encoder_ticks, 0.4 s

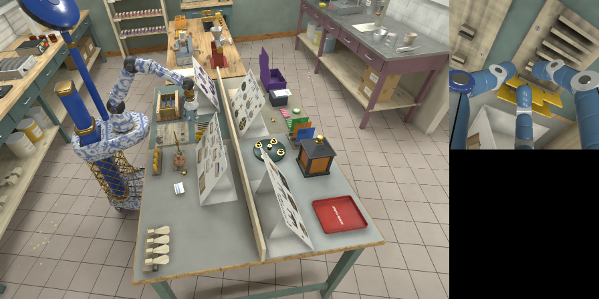R joints 20 30 -9 87 5 64 -18, 506 -229 105, -1 0 -100, 98 -22 0, 20, tips 0 -18 147, 16 9 147, -16 9 147. Torso joints 492. Base. Camera 295 -1551 1095, 21 69 -70, 94 -34 -6
2280,2384,1942,3041,2101,2773,1842,20,0,-18,147,16,9,147,-16,9,147,492,0,0,2048

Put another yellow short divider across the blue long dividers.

2342,2510,1943,2864,2117,2825,1789,21,0,-19,147,16,9,147,-16,9,147,492,0,0,2048
